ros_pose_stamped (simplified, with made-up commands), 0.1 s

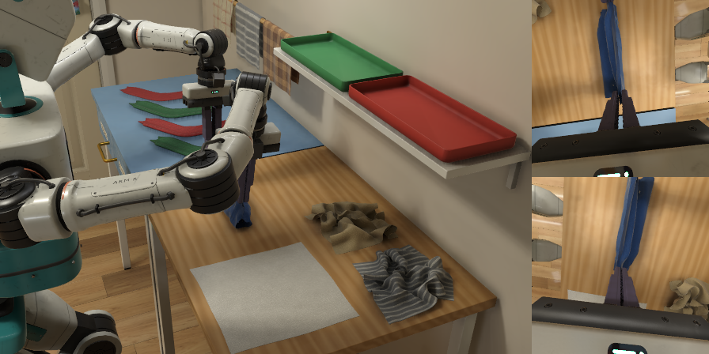R 488 -88 863, -7 10 -99, 100 1 -6, 2. L 486 111 881, -7 -11 -99, -100 -3 7, 8. Base. Camera 96 -1138 1554, 34 80 -50, 92 -39 0
right_pose: {position: {x: 0.4875, y: -0.0885, z: 0.8631}, orientation: {x: -0.703, y: -0.708, z: -0.013, w: 0.059}}
right_gripper: {position: 0.0019}
left_pose: {position: {x: 0.4863, y: 0.1112, z: 0.8805}, orientation: {x: 0.716, y: -0.695, z: 0.013, w: 0.061}}
left_gripper: {position: 0.0080}
base: {forward: 0.0000, left: 0.0000, turn_left: 0.000}

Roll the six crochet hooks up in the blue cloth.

right_pose: {position: {x: 0.4998, y: -0.0882, z: 0.8611}, orientation: {x: -0.707, y: -0.705, z: -0.006, w: 0.066}}
right_gripper: {position: 0.0023}
left_pose: {position: {x: 0.5035, y: 0.1127, z: 0.8785}, orientation: {x: 0.713, y: -0.698, z: 0.007, w: 0.069}}
left_gripper: {position: 0.0072}
base: {forward: -0.0001, left: 0.0000, turn_left: 0.000}
